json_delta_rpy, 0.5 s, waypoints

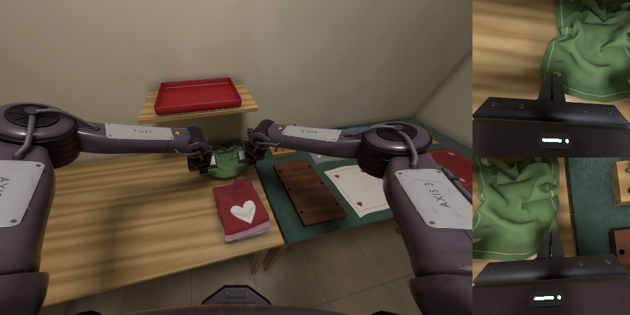R 660 -50 92, 49 10 -86, 19 -98 0, 2. L 613 146 92, 49 11 -87, 22 -98 0, 1. Base. Head 0 45. Camera 139 0 642, 70 0 -71, 0 -100 0

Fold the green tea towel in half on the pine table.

{"right": {"position": {"x": -15.2, "y": -4.5, "z": 50.1}, "rotation": {"roll": 1.7, "pitch": -7.5, "yaw": -0.1}, "grip": 0.00}, "left": {"position": {"x": -15.2, "y": 19.2, "z": 50.0}, "rotation": {"roll": 1.9, "pitch": -7.5, "yaw": -1.0}, "grip": 0.00}, "base": {"forward": -0.1, "left": 0.0, "turn_left": 0.0}}
